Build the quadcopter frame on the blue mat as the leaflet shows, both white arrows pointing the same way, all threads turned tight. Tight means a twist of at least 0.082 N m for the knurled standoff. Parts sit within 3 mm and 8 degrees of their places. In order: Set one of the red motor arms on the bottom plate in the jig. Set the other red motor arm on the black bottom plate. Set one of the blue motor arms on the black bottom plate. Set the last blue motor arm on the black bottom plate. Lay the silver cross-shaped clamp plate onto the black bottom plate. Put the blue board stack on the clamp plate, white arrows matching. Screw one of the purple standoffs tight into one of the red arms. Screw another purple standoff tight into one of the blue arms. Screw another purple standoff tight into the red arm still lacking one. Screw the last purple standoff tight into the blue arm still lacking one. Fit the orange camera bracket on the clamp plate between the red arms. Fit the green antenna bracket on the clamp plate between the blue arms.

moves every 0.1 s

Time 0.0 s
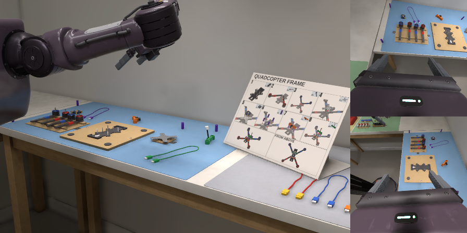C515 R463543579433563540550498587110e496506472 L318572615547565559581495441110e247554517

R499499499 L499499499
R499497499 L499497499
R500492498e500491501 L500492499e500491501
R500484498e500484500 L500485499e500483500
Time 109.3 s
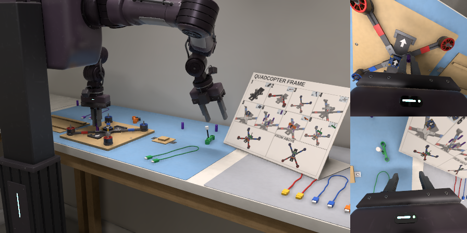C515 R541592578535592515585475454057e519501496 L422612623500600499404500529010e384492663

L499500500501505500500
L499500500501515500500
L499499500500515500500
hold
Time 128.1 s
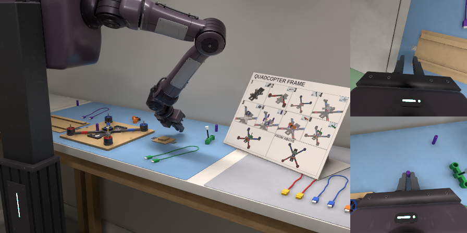C515 R508617628540570559582500443011e531518547 L337592679490592537589525461023e286499612

R500508498e498506501
R500505499
hold
hold
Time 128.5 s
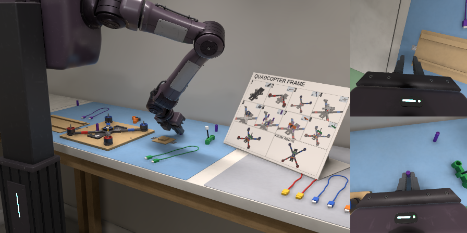C515 R508620628540571558582500443011e531520548 L337592679490592537589525461023e286499612

R500501499500500500520
hold
hold
hold
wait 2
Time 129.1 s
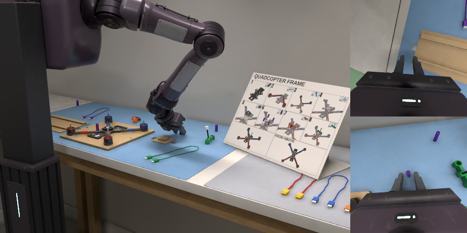C515 R508620628540571558582500443030e531520548 L337592679490592537589525461023e286499612

hold
hold
R499498499499499501500
R500497499496499502500
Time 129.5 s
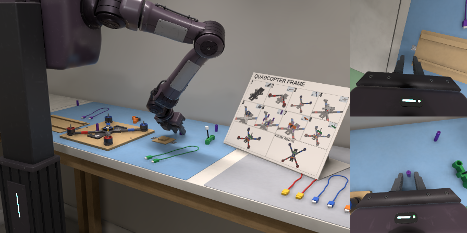C515 R508620628539572558583500444031e531519548 L337592679490592537589525461023e286499612

R501495500492498503500
R500492500488496505500
R500490500485494506500
R501490499482492507500
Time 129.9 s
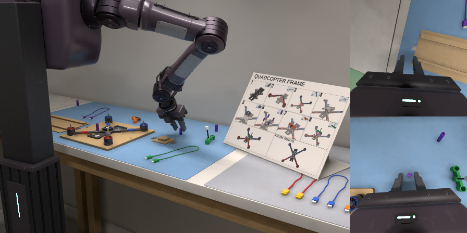C515 R508616628530584545587496451031e532516545 L337592679490592537589525461023e286499612

R501490498480489507500
R501490498479485506500
R501491498478481506500
R500492498479478506500
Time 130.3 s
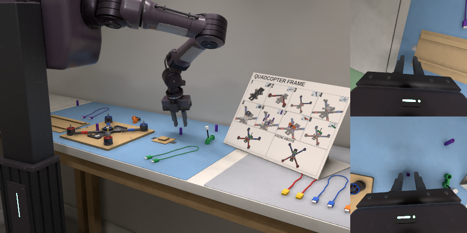C515 R509612628514597522597491476031e532513552 L337592679490592537589525461023e286499612

R500493498482477507500
R500494499485478507500
R500495499488481506500
R500496499492487504500
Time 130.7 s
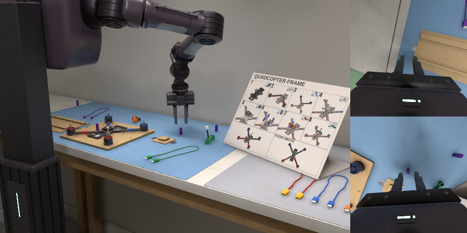C515 R509610628502600504600497505031e531511561 L337592679490592537589525461023e286499612

R500497498496492503500
hold
hold
R500500499
hold
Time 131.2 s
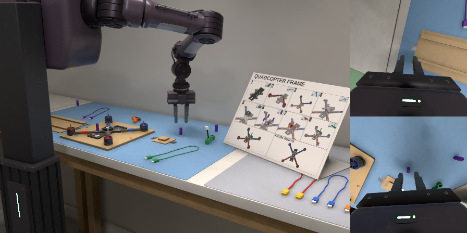C515 R509609628500600501599500512031e530511563 L337592679490592537589525461023e286499611

hold
R500501500
hold
hold
R501500498
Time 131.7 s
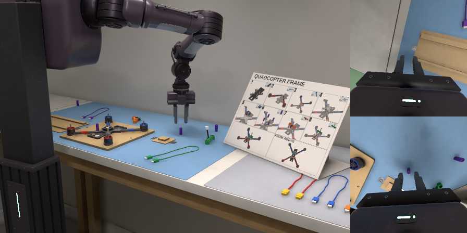C515 R508610628500600501599500512031e530511563 L337592679490592537589525461023e286499611

R501505498499500500500e499498505
R500510497
R500512498
R500513498
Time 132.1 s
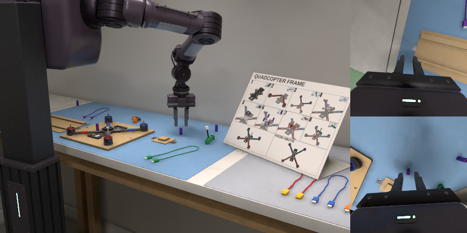C515 R509614628500600500599500512031e530512565 L337592679490592537589525461023e286499611

R500512499
R500509499
R500505498
hold
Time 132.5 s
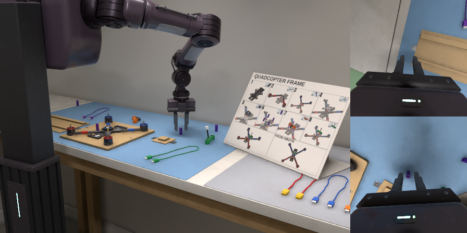C515 R509618628500600500599500512031e529513566 L337592679490592537589525461023e286499611

hold
R500499499500500499470
hold
hold
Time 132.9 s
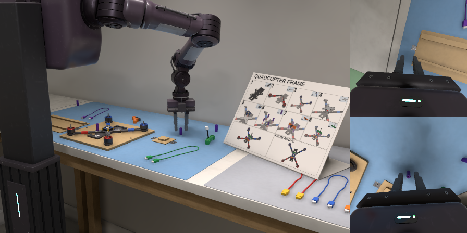C515 R509618628501600500599499512025e529513566 L337592679490592537589525461023e286499611

hold
hold
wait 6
R500499498
hold
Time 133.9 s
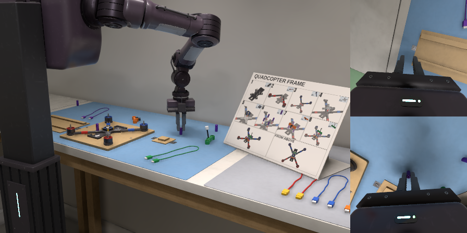C515 R509618627501600500599499512011e529513566 L337592679490592537589525461023e286499611

hold
R501499499
R501498499
R500491499
R500481499
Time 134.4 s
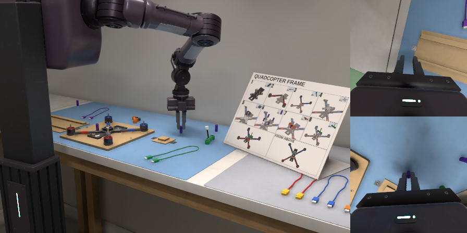C515 R509615628501600500599499512011e529513565 L337592679490592537589525461023e286499611

R499472498500499500500
R496467499500496501500
R490471499500491501500
R483478499500485500500
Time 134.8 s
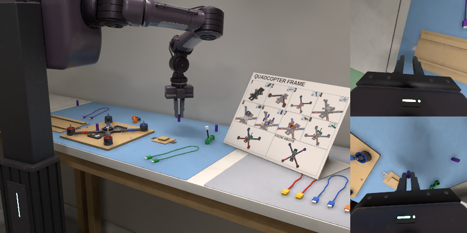C515 R507604627500600500598500519011e531508563 L337592679490592537589525461023e286499611

R473486501500475500500
R463493501499465500500
R454497501500458500500e492492527
R449499500500453500500e489487533
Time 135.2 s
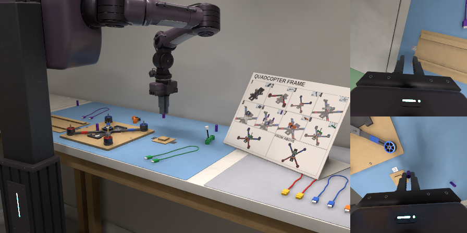C515 R488600628501600500571500571011e529505570 L337592679490592537589525461023e286499612

R448499499500451500500
R448500499500451501500
R448500500500451501500
R448500500500451500500
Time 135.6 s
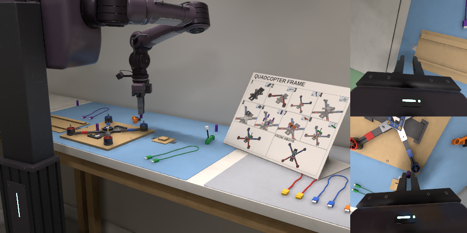C515 R465600627500600500503500600011e521503585 L337592679490592537589525461023e286499612

R450499500500454500500
R455500500500458501500
R465505499500466501500
R475510499500475500500
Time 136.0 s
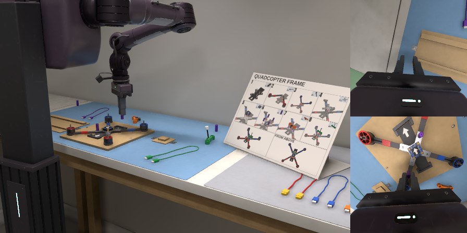C515 R447601627500600500447500585011e510504598 L336592679490592537589525461023e286499612

R485514499500485500500
R493515499500493501500
R498511499
R500505498500500500500
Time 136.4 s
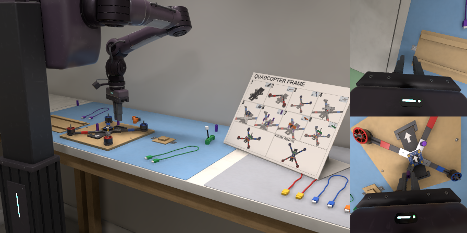C515 R444607627500600499439500579011e505507601 L337592679490592537589525461023e286499612

R501503499
R501502499
R500501499
hold
hold
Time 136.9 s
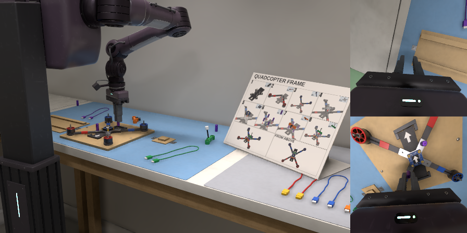C515 R444608628500600499439501579011e505507601 L337592679490592537589525461023e286499612

hold
R500501500501500500500
R499503502
R499505501
R499506500
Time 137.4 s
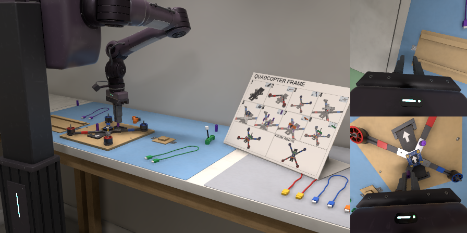C515 R443609628500600500439500579011e504508602 L337592679490592537589525461023e286499612

R500507499
R501506499
R501504498
hold
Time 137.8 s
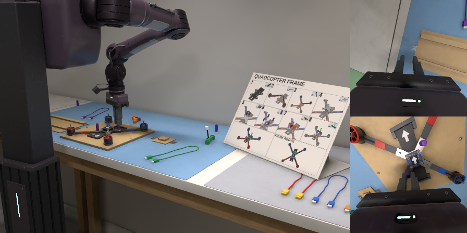C515 R443612629500600500439500579011e504509602 L337592679490592537589525461023e286499612

hold
R500501498500524500500
R500501498500549501500
R500501498501557501500
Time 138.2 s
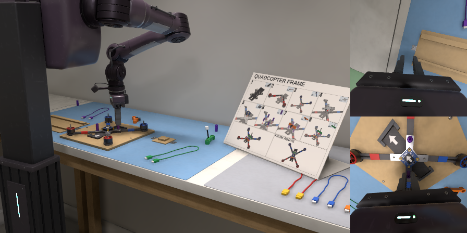C515 R443612628500600500481500598011e505512600 L337592679490592537589525461023e286499612

R501501498500558500500
R501501498500558500500e500506498
R501501498500559500500e500503499
R501501499500558500500e499500501
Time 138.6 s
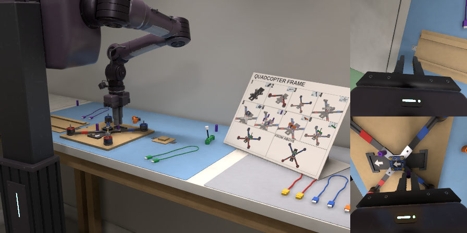C515 R443612628500600500563500578011e505516599 L337592679490592537589525461023e286499612

R501501499501558500500e500501500
R501501499501559500500e499498502
R501501499500559500500
R501501499500558500500e499500501
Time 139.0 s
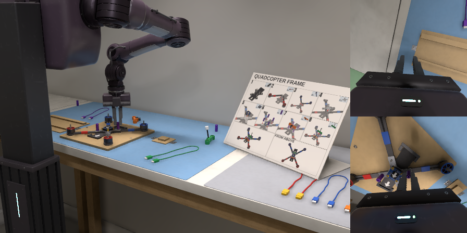C515 R443612628500600500600500502011e505517599 L337592679490592537589525461023e286500612

R501501498500558500500e500500500
R501501498500558500500e499499501
R501501498500558500500e499499501
R501501498500559500500e498499502
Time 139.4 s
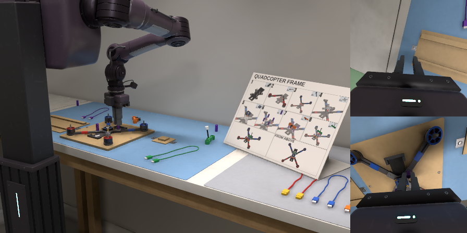C515 R443612628500600500573500432011e505516599 L337592679490592537589525461023e286499612

R501500498500559500500e500501500
R501500498500558500500e499500501
R501500498500558500500e498501501
R501500498500558500500e498501501
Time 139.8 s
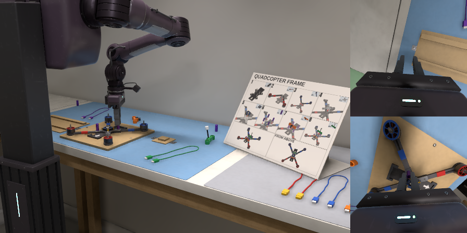C515 R443612629500600500483500401011e505516599 L337592679490592537589525461023e286499612

R501500498500558500500e500501500
R501500498500557500500e499500501
R501500498500557500500e500503499
R501500498500558500500e500500500
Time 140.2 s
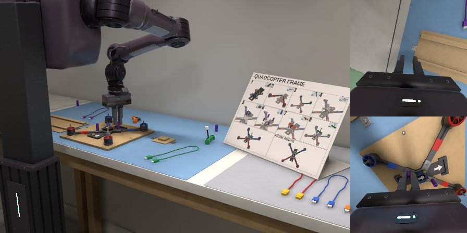C515 R443612629500600500420500440011e505516599 L337592679490592537589525461023e286499612

R501500498500558500500
R501500498500557500500e501511495
R501500498500554500510
R501500498500533500509
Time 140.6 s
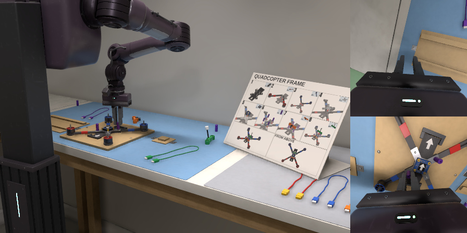C515 R443612629500600500404500528011e505520597 L337592679490592537589525461023e286499612

R500500498500511500500
R500500498500502500500
hold
hold
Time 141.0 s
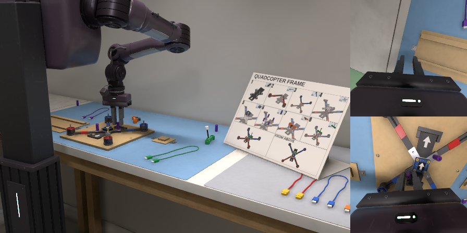C515 R443612628500600500405500532020e505521596 L337592679490592537589525461023e286499612

R500499499501496500500
R500499499501475500500
R501499499500453500500e499486507
R500499499500444500500
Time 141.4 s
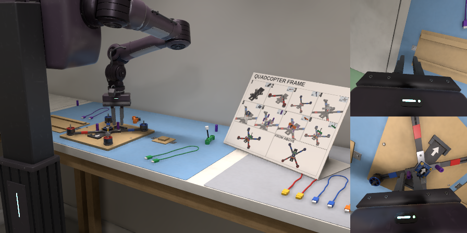C515 R443612629500600500401500485020e505518598 L337592679490592537589525461023e286499612

R500499499500443500500
R500500498500442500500e496484509
R500499498500442500500
R500499498500442500500
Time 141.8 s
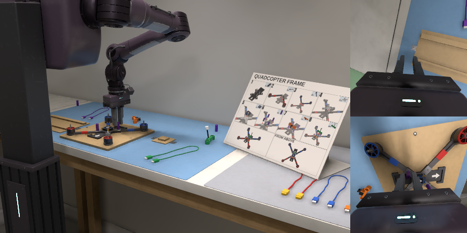C515 R443612628500600500440500420020e504511601 L337592679490592537589525461023e286499612

R500499499500443500500e494482509
R501499499500442500500
R501499498501442500500
R501500498501443500500e492481508
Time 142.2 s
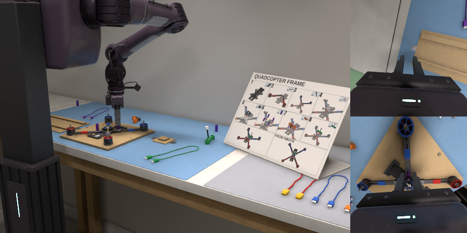C515 R443612628500600500533500406020e502504604 L337592679490592537589525461023e286499612

R501500498500443500500
R501499499500442500500
R500499499500442500500
R501499499500442500500e491488506
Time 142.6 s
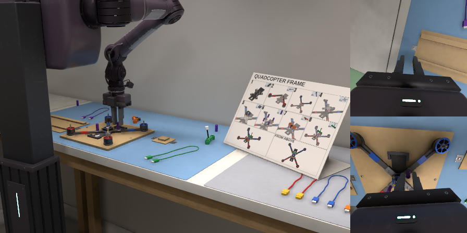C515 R443612628500600500589500455020e498496608 L337592679490592537589525461023e286499612

R501500499501442500500e496495503
R501500499501443500500e499499501
R501500498500443500500e501502500
R501499499500442500500e501503500
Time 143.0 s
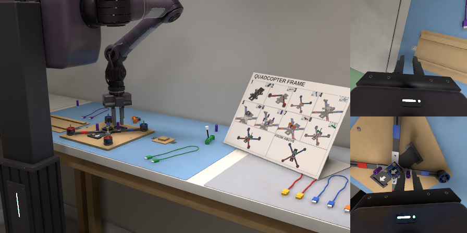C515 R443612628500600500592500540020e497494608 L337592679490592537589525461023e286499612

R500499499500442500500e499500501
R500499499500442500500e499500501
R500499499500446500481
R501500499500467500500
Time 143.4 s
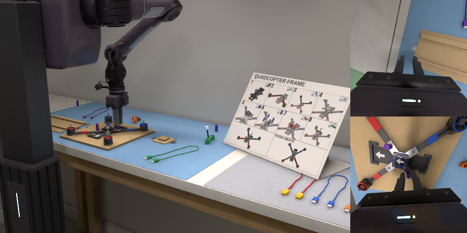C515 R443612628500600500524500597019e496493608 L337592679490592537589525461023e286499612

R501499499500489500500
hold
R500499499501504500500
R500499499501524500500
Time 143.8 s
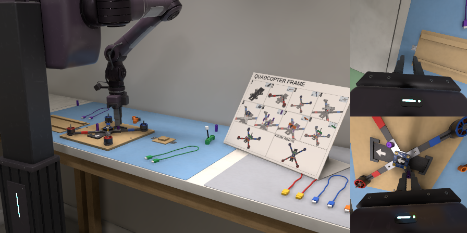C515 R443612628500600500522500598011e496493609 L337592679490592537589525461023e286499612

R500499498500546500500
R500499498500556500500
R500500498500558501500
R500499499500558501500
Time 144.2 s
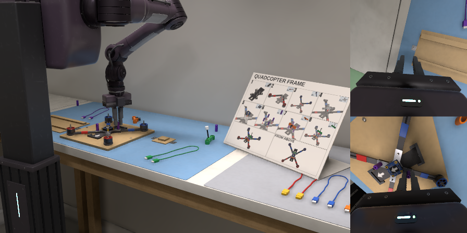C515 R443612628500600500590500544011e500501606 L337592679490592537589525461023e286499612

R500499499500557500500
R500499499500557500500
R501499499500558500500
R501499499500558500500
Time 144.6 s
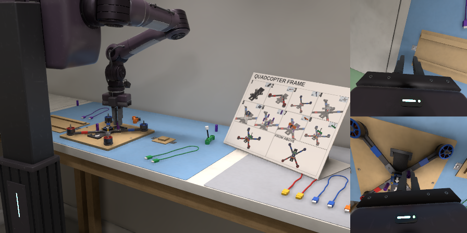C515 R443612628500600500592500460011e504509602 L337592679490592537589525461023e286499612

R501499499500558500500e503514494
R501499499500558500500
R501499499500558500500
R501499498500558500500e500503499
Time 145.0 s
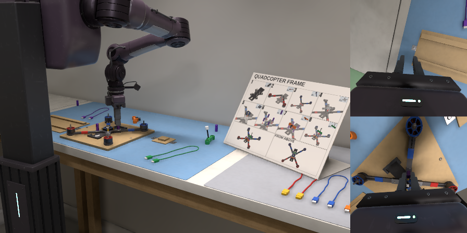C515 R443612628500600500527500404011e505516599 L337592679490592537589525461023e286499612

R501499498500558500500
R501499498500557500500e499499501
R501499498500557500500e499500501
R501499498500557500500e499497502
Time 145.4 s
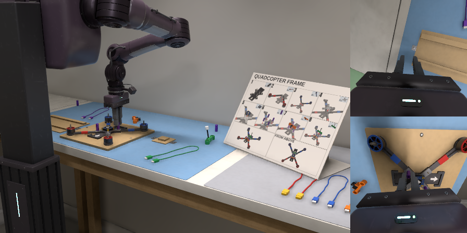C515 R443612629500600500443500418011e505517599 L337592679490592537589525461023e286499612

R501499498500558500500e500501500
R501499498500558500500e499498502
R501499498500557501500
R501499497500557500500e501508496
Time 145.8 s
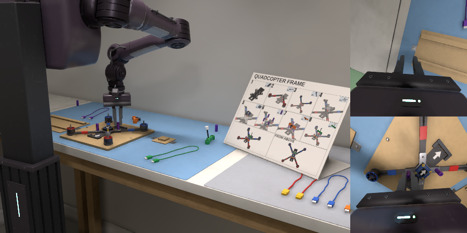C515 R443612629500600500400500491011e505517598 L337592679490592537589525461023e286499612

R501499497500554500500
R500499497500533500500
R500499498500511500500
hold
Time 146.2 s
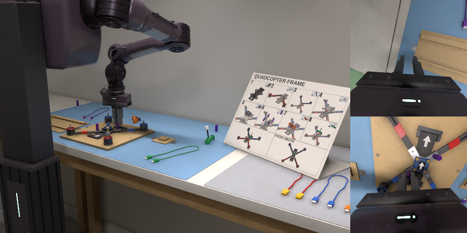C515 R443612629500600500405500532011e505521597 L337592679490592537589525461023e286499612

hold
R500499498500500500510
R500499498500500500509
hold
hold
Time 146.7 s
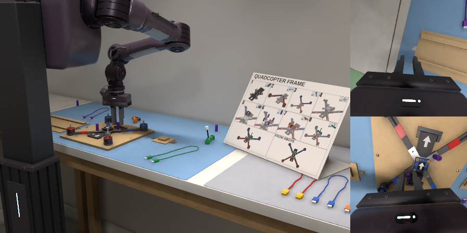C515 R443612628500600500405500532021e505521597 L337592679490592537589525461023e286499612

hold
hold
R501500499500487500500
R501500499500463500500
R500499499500447500500e499484508
